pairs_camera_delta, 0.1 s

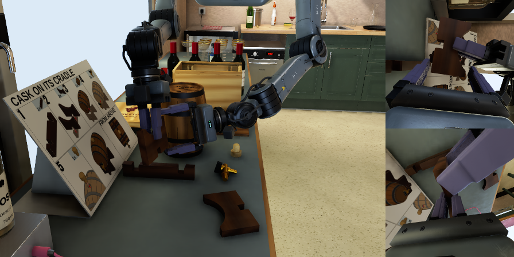R -96 14 857, 9 99 6, 96 -7 -27, 16. L -65 8 914, -94 21 -27, -15 -96 -22, 94. Base. Camera 464, 0 -93 -36

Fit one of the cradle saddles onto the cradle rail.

R: position x=-1 y=+0 z=+1 grip=-15 | L: position x=+17 y=-3 z=+5 rotation rx=+0.0 ry=+0.0 rz=+0.0 | base forward=+0 left=+0 turn_left=+0.0
